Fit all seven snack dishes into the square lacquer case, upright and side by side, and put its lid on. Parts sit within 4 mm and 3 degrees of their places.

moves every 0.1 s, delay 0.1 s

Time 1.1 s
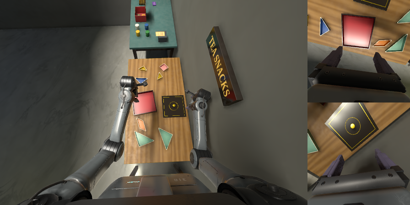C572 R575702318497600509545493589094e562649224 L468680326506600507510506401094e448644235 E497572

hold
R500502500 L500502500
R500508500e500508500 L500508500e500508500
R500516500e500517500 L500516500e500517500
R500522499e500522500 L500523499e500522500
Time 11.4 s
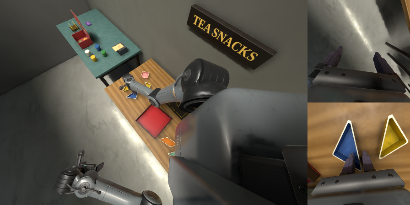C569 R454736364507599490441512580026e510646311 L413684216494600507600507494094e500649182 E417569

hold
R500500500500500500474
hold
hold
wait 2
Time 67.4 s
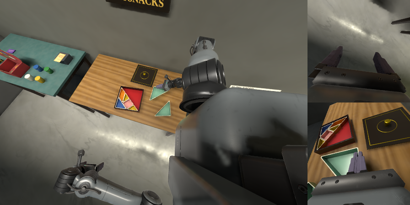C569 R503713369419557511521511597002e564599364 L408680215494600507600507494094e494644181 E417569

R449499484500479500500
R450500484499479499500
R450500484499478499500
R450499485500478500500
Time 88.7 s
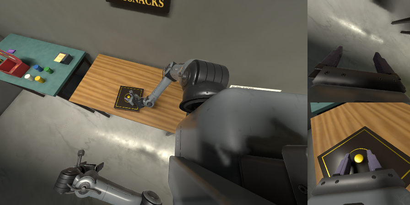C569 R438719348436557551563500578052e529628348 L408680215494600507600506494094e494644181 E417569

hold
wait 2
R503494498
R506486495
R511476492
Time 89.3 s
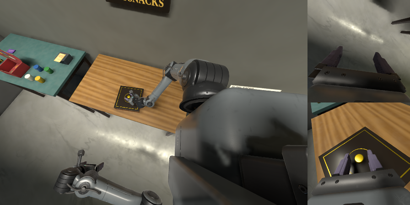C569 R439717347436557551563500578052e530627348 L408680215494600507600506494094e494644181 E417569

R515467488
R517462486
R517460486
R515465488
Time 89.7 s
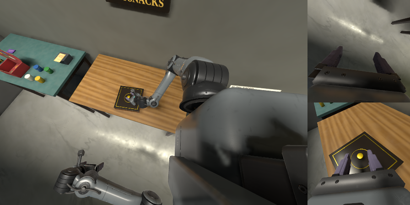C569 R445702342436558551563500578052e533621354 L408680215494600507600506494094e494644181 E417569

R512471490
R509480493
R505488496
hold
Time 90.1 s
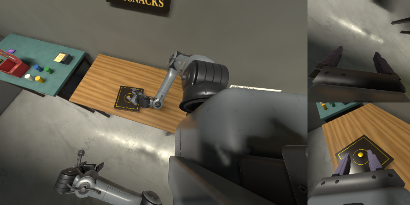C569 R450691338436558551563500578052e535618357 L408680215494600507600506494094e494644181 E417569

R500498500
hold
R500500500
hold
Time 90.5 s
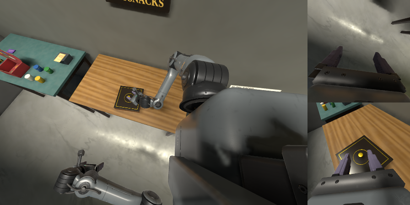C569 R451690338436558551563500578052e535618358 L408680215494600507600506494094e494644181 E417569

hold
hold
hold
hold
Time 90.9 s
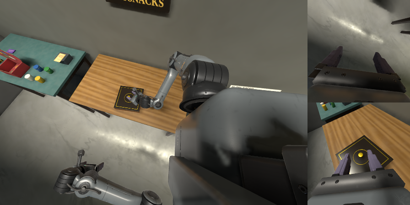C569 R451690338436558551563500578052e535618357 L408680215494600507600506494094e494644181 E417569

hold
hold
hold
hold
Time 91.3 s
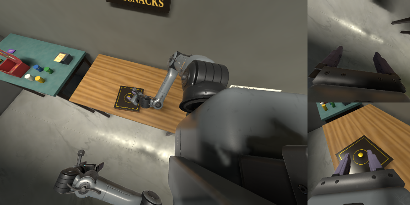C569 R451690338436558551563500578052e535618357 L408680215494600507600506494094e494644181 E417569

done
